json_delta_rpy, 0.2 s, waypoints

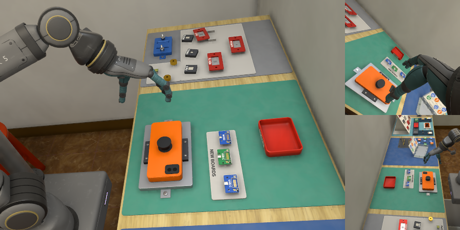R 362 144 199, 1 2 -100, 100 -1 1, 81, tips 13 -10 103, 18 89 104, 3 90 105. Camera 493 -332 611, -12 70 -70, 99 3 -14

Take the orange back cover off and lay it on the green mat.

{"arm": {"position": {"x": 2.4, "y": -2.5, "z": -14.2}, "rotation": {"roll": -0.9, "pitch": 0.7, "yaw": 0.5}}}
